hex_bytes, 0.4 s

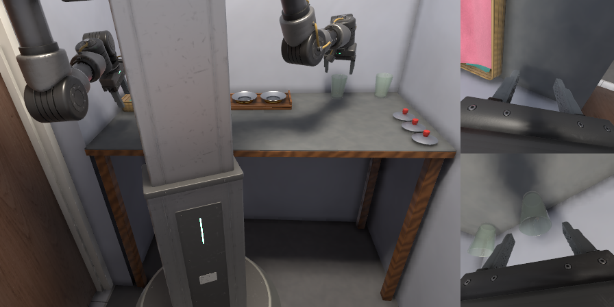R 423 385 1245, 20 88 43, -90 0 43, 85. L -394 379 1026, 3 94 34, -9 34 -94, 61. Base. Camera 511, -3 52 85, 100 5 0

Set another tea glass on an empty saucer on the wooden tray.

7F27F18058008008003A7800800800800800800722800800800
